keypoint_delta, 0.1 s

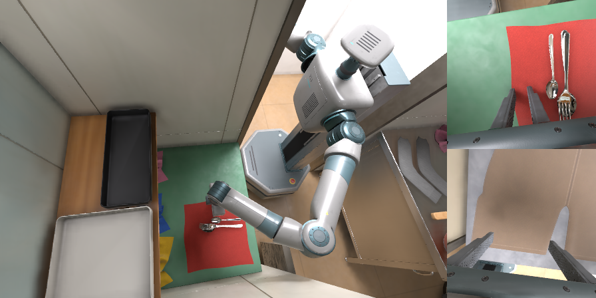R 95 920 811, 0 100 0, -14 0 99, 128. L 79 1037 170, 1 100 0, 14 0 -99, 27. Base. Camera 1850, 11 91 40, 99 -12 0

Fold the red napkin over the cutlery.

R500500500 L500504500501500495500500503
